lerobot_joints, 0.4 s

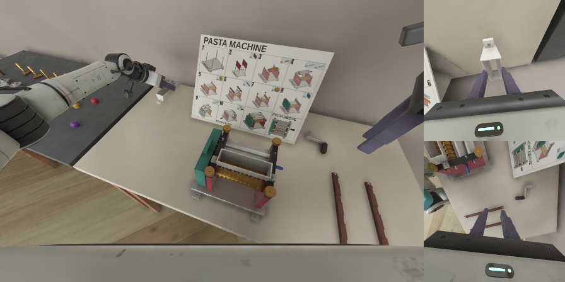R joints 127 78 -107 119 106 -103 -4, 351 -360 217, 0 0 -100, 73 -69 0, 37. L joints 78 27 -83 46 -90 39 -12, 780 205 75, 63 -31 -71, 45 89 1, 41. Torso joints 382. Base. Head 0 53. Camera 145 0 493, 60 0 -80, 0 -100 0
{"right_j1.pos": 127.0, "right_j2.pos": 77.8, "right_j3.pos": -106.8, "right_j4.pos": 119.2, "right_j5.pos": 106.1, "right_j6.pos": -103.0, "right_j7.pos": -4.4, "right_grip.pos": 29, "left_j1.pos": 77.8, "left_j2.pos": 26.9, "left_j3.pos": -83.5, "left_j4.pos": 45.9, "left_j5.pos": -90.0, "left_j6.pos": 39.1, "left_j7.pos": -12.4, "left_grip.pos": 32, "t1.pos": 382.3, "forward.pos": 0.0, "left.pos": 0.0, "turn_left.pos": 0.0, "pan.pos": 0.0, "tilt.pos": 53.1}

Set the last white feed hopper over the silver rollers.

{"right_j1.pos": 127.0, "right_j2.pos": 77.8, "right_j3.pos": -106.8, "right_j4.pos": 119.2, "right_j5.pos": 106.1, "right_j6.pos": -103.0, "right_j7.pos": -4.4, "right_grip.pos": 29, "left_j1.pos": 82.4, "left_j2.pos": 42.6, "left_j3.pos": -83.4, "left_j4.pos": 71.8, "left_j5.pos": -88.3, "left_j6.pos": 49.5, "left_j7.pos": -13.2, "left_grip.pos": 24, "t1.pos": 382.3, "forward.pos": 0.1, "left.pos": -0.1, "turn_left.pos": 0.0, "pan.pos": -0.1, "tilt.pos": 53.1}
